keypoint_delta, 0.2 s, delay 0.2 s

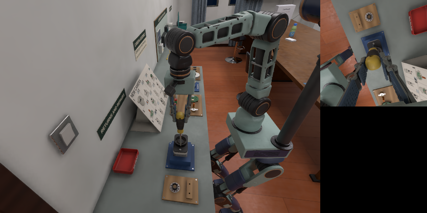R 47 420 473, 1 100 0, -98 1 20, 31. Base. Camera 731, -4 61 79, 100 7 0

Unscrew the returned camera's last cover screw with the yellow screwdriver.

R500502500469500504531499495 B500500500
